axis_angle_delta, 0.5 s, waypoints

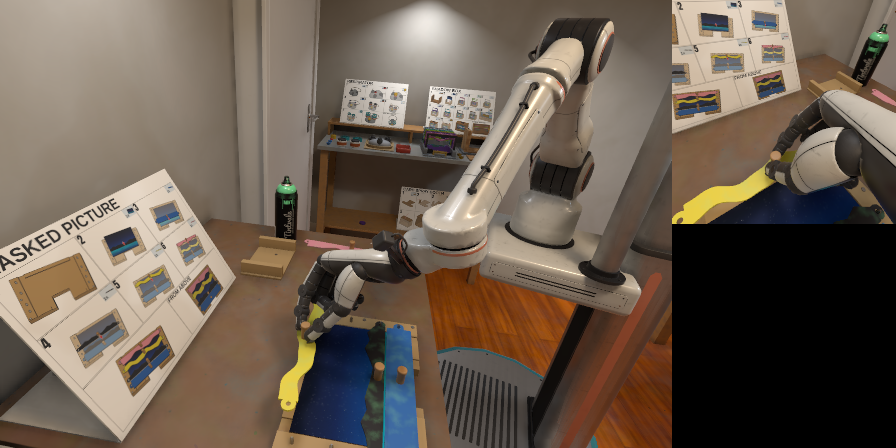R 435 599 87, 26 44 -86, 85 -52 -1, 0, tips 29 54 177, 30 84 177, 8 51 102, -13 47 96, -28 48 88. Base. Camera 220 1039 519, 35 -83 -43, -90 -42 7

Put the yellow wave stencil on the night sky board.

position: -7.3 0.0 -0.8; rotation: -0.47 0.39 -0.79 1.1; thumb: 0.2 1.3 -0.4; index: -0.1 -0.9 -0.3; middle: 0.0 -0.1 0.0; ring: 0.0 0.0 -0.2; little: 0.2 0.0 0.1
base: 0.0 0.0 0.0
